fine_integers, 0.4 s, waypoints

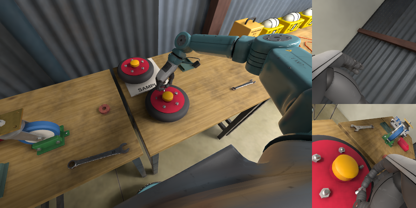R 512 -251 65, 0 0 -100, -14 99 0, 2, tips 18 34 106, 19 58 108, 6 45 63. L 434 438 631, 100 -9 2, -8 -96 -26, 96, tips 15 12 123, 21 -106 124, 4 -106 125. Base. Head -25 54. Camera 134 -31 535, 53 -25 -81, -42 -91 0
51217,-25129,6476,2165,-31336,-5,201,1775,3404,10605,1889,5753,10810,641,4457,6295,43367,43816,63104,-20804,3646,-21548,9600,1513,1194,12311,2122,-10563,12425,408,-10616,12531,0,0,0,-4384,9407

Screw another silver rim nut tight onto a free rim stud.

51279,-25086,5455,2111,-31341,-8,21,1879,3915,10375,1954,5254,10508,641,4407,6356,43400,43824,63096,-20807,3646,-21542,9600,1512,1192,12311,2122,-10561,12426,408,-10614,12531,3,-2,0,-4380,9407
